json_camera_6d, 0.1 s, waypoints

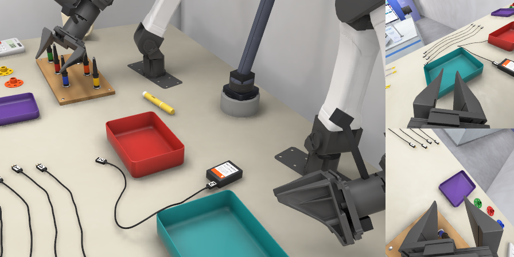R -351 -164 1054, -49 85 -19, -83 -52 -20, 61. L 139 101 662, -94 32 6, 3 -11 99, 29. Camera 557, 3 -84 -54
{"right": {"position": [-0.351, -0.164, 1.054], "rotation": [0.272, -0.064, -0.960, -0.831, -0.520, -0.200], "gripper": 0.061}, "left": {"position": [0.139, 0.101, 0.662], "rotation": [-0.327, -0.940, -0.097, 0.027, -0.112, 0.993], "gripper": 0.029}}

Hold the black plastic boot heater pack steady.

{"right": {"position": [-0.350, -0.178, 1.021], "rotation": [0.358, -0.008, -0.934, -0.797, -0.523, -0.302], "gripper": 0.061}, "left": {"position": [0.135, 0.098, 0.665], "rotation": [-0.329, -0.944, -0.032, 0.116, -0.074, 0.991], "gripper": 0.024}}
